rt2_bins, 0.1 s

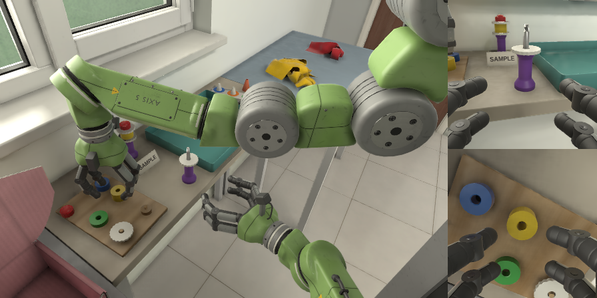R 555 -255 60, 0 0 -100, -100 -1 0, 43, tips 18 -30 146, 18 30 146, -18 29 146, -18 -29 146. L 317 -267 46, 71 -69 -10, -70 -72 0, 65, tips 18 41 147, 18 -40 147, -18 -40 147, -18 40 147. Base. Camera 322 164 548, -1 -76 -65, -100 -3 6

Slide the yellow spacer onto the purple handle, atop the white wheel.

0 128 128 124 128 128 128 168 128 128 128 128 128 128 128 128 128 128 128 128 128 128 128 128 128 128 124 128 128 128 128 128 128 128 128 128 128 128 128 128 128 128
